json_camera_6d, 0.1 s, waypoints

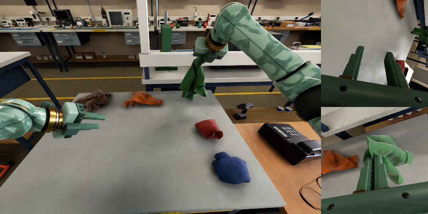R 167 -192 537, -12 20 97, 99 8 11, 3. L -232 56 456, 53 14 83, 62 -73 -28, 36. Base. Head -3 40. Camera 1272, 0 -76 -64
{"right": {"position": [0.167, -0.192, 0.537], "rotation": [0.055, -0.977, 0.205, 0.991, 0.078, 0.108], "gripper": 0.003}, "left": {"position": [-0.232, 0.056, 0.456], "rotation": [-0.572, -0.668, 0.476, 0.624, -0.731, -0.276], "gripper": 0.036}, "base": [0.000, 0.000, 0.000], "head": [-0.050, 0.700]}

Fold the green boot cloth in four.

{"right": {"position": [0.148, -0.220, 0.490], "rotation": [0.053, -0.990, 0.128, 0.983, 0.075, 0.169], "gripper": 0.003}, "left": {"position": [-0.232, 0.056, 0.457], "rotation": [-0.573, -0.669, 0.473, 0.623, -0.731, -0.278], "gripper": 0.036}, "base": [0.000, 0.000, 0.001], "head": [-0.050, 0.701]}
